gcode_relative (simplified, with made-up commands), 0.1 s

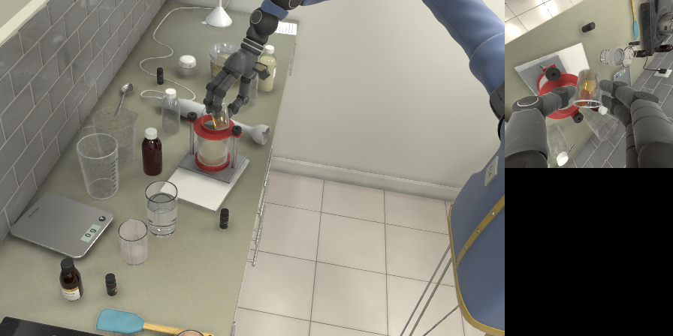R 791 -314 1143, 28 50 -82, 49 66 57, 39, tips 0 -34 176, 15 26 178, -15 29 178. Base. Camera 559 892 2022, 8 -75 -66, -98 -18 8

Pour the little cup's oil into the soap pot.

G91 G1 X0.5 Y-0.5 Z-1.5 A2.4 B1.4 C-0.1 S24.3
